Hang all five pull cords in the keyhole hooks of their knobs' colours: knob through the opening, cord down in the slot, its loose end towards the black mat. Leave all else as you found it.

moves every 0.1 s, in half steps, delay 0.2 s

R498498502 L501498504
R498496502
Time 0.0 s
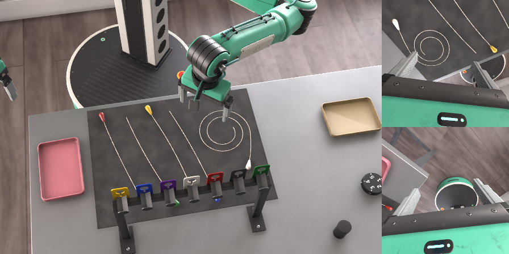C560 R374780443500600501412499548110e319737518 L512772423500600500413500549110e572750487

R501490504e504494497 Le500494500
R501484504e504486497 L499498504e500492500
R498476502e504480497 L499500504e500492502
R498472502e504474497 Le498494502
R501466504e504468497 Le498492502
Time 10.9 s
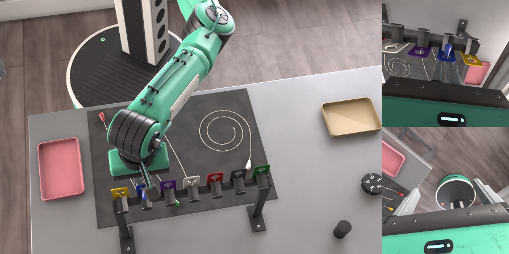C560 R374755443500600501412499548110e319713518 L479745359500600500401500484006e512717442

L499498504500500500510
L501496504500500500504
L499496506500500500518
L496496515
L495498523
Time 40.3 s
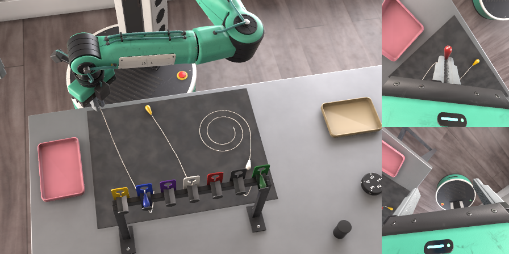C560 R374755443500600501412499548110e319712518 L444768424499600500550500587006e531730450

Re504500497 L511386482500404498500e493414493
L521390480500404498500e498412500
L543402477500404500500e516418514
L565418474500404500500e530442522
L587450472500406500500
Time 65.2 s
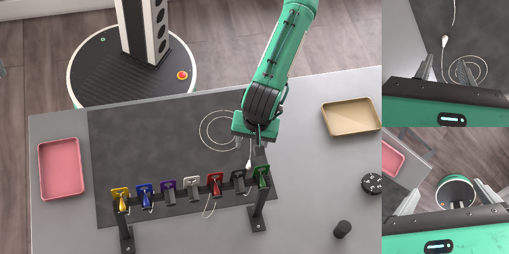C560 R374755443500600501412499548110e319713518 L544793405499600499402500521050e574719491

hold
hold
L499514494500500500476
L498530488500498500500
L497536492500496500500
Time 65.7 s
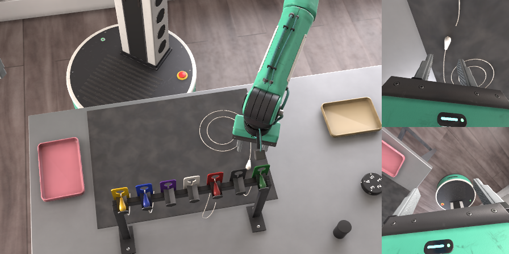C560 R374755443500600501412499548110e319713518 L544796405500600499402500521050e574719490

L498532498
L501522504
L501510504
L498504502
L498502502
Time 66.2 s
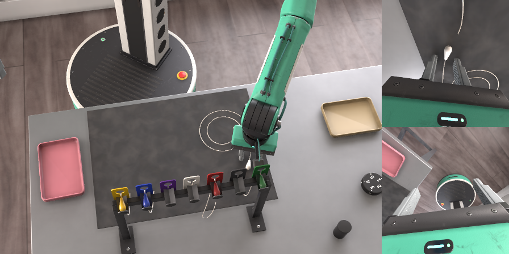C560 R374755443500600501412499548110e319713518 L544805403500600499402500519026e572720487

hold
hold
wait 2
L499500504
L499498504
hold
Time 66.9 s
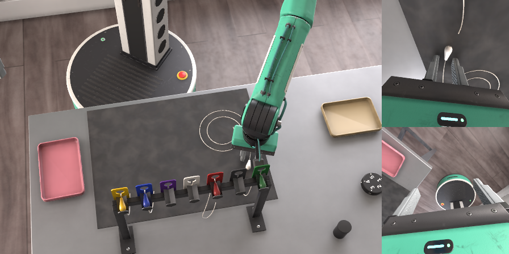C560 R374755443500600501412499548110e319713518 L544805403499600499402500519026e572720487

L499500504500500500474
hold
L499502504
L498502502
L498498502
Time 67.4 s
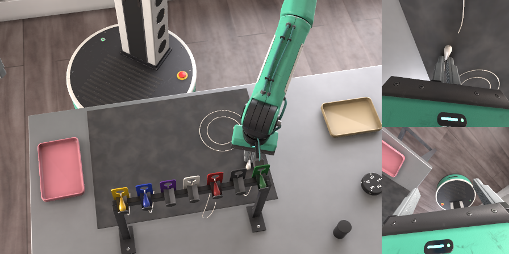C560 R374755443500600501412499548110e319713518 L544805403499600499402500519006e572720488

L498478502
L498452502
L500420502
L500398502500498498500
L496386503500494498500
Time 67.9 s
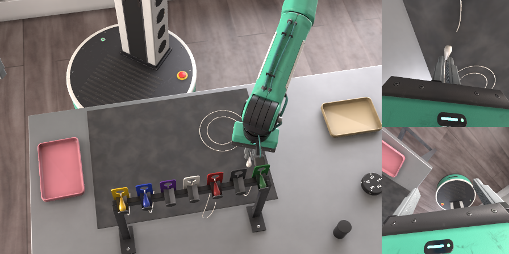C560 R374755443500600501412499548110e319713518 L544796403499600499402500519006e574719490

L492382501500492500500
L484380500500492500500
L472384500500490500500
L459388498502490500500
L449392496502490500500
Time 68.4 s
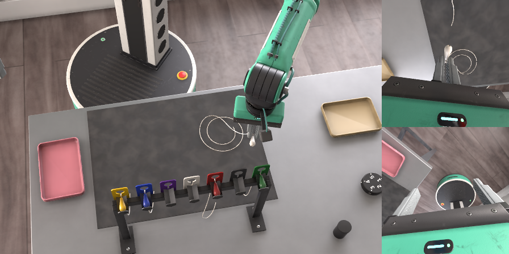C560 R374755443500600501412499548110e319713518 L541765403500600498401500513006e574718491

L437396496500490500500
L426404495500490500500
L418408495500490500500
L416416495500490500500
Re504502499 L420422496500492500500e453462447
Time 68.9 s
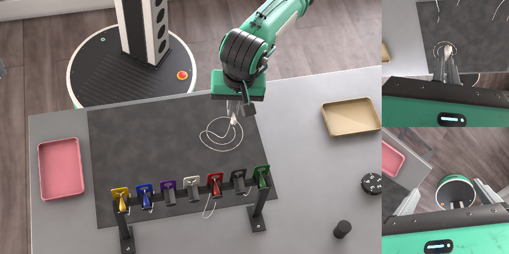C560 R374755443500600501412499548110e319713518 L523738402500600499400500503006e566717478

L424426496500492500500e457446456
L422422496500490500500e453430461
L416422495500490500500e447428462
L417444485500490500500e443440460
L425488473500490500500e448466464
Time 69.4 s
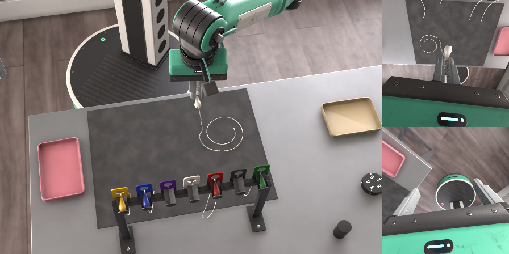C560 R374755443500600501412499548110e319713518 L502717400500600500400500494006e553702466

L456538466500490500500
L499580470500492502500
L528602469498492502500
L539604464498492500500
L534586448
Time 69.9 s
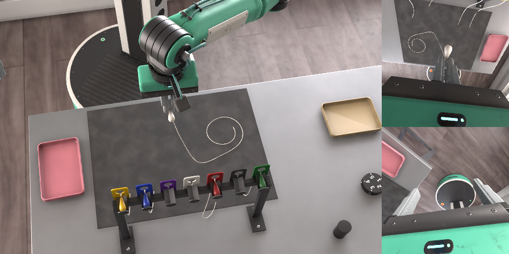C560 R374755443500600501412499548110e319713518 L494730391500600500401500486006e548703462

L528566433500498500500e472508478
L522540432
L515514441
L508500462
L502494486
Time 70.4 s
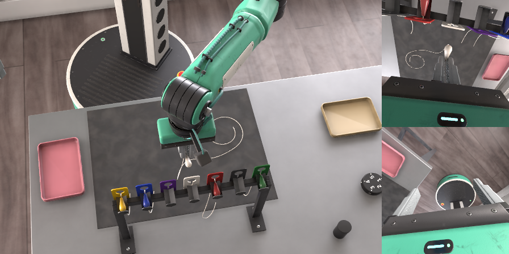C560 R373756443500600501412499548110e319713518 L502746374500600501401500483006e542705457

hold
hold
L499496504
hold
hold
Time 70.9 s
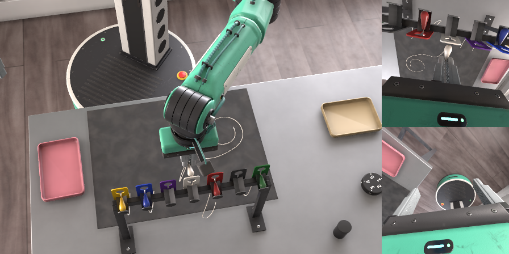C560 R374755443500600501412499548110e319713518 L502746372500600500401500483006e540705456

hold
hold
hold
hold
hold
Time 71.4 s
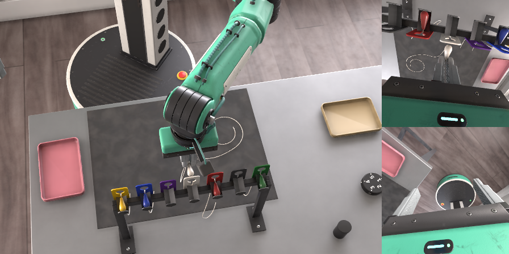C560 R374755443500600501412499548110e319713518 L502745372500600500401500483006e540705456

hold
hold
hold
hold
L500498498498500500509
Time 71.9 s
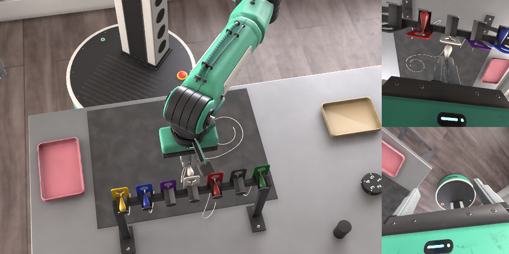C560 R374755443500600501412499548110e319713518 L502745372500600500401500483006e540705456

L499498492
L500498488
L500496488500500498509
L501492492
L501486496
L502480498
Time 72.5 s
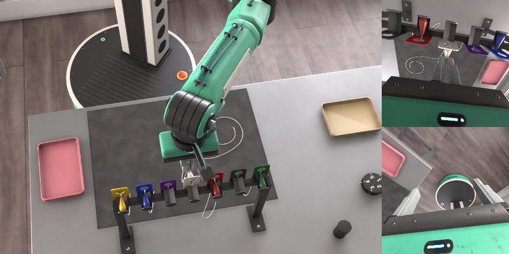C560 R374755443500600501412499548110e319713518 L502746369500600500401500483007e537705454

L501478496
L501488496
L501500494
L502508490
L502510490
